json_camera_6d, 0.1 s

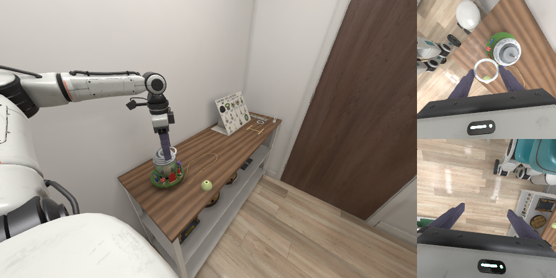R 378 239 17, 0 85 53, -76 -34 55, 128. L -166 47 567, 1 85 53, -27 -51 82, 74. Base. Head 40 32. Camera 587, 0 -85 -53
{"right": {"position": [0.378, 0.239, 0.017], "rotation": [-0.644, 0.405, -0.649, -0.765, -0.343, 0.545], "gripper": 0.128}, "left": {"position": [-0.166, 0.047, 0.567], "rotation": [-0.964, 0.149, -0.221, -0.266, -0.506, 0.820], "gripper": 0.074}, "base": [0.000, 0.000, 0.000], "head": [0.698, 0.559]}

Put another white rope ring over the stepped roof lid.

{"right": {"position": [0.378, 0.239, 0.017], "rotation": [-0.644, 0.405, -0.649, -0.765, -0.342, 0.546], "gripper": 0.128}, "left": {"position": [-0.196, 0.009, 0.594], "rotation": [-0.964, 0.144, -0.225, -0.267, -0.510, 0.818], "gripper": 0.064}, "base": [0.000, 0.000, 0.000], "head": [0.697, 0.559]}
